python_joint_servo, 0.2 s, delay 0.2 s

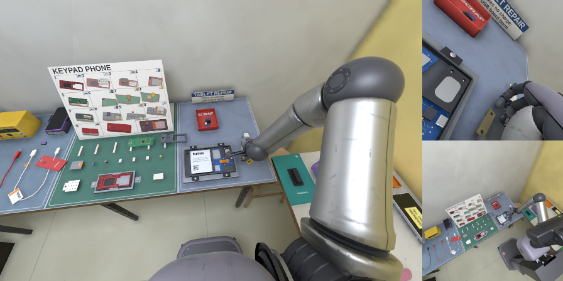R joints 124 20 7 119 20 35 -26, 474 -179 825, 1 6 -100, 98 -21 0, 29, tips 13 11 91, 13 68 91, 5 37 62, -8 34 55. Torso joints 779. Base. Camera 122 -10 1441, 57 -6 -82, -11 -99 0
arm.servo_j([2.169, 0.354, 0.129, 2.076, 0.346, 0.604, -0.448])
arm.gripper.move(0.029)
arm.move_thumb(0.013, 0.011, 0.091)
arm.move_index(0.013, 0.068, 0.091)
arm.move_middle(0.005, 0.037, 0.062)
arm.move_ring(-0.008, 0.034, 0.055)
torso.move(0.779)
base.move(0.000, 0.000, 0.000)

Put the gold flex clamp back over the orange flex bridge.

arm.servo_j([2.155, 0.358, 0.133, 2.070, 0.339, 0.610, -0.445])
arm.move_index(0.014, 0.068, 0.091)
arm.move_ring(-0.008, 0.034, 0.054)
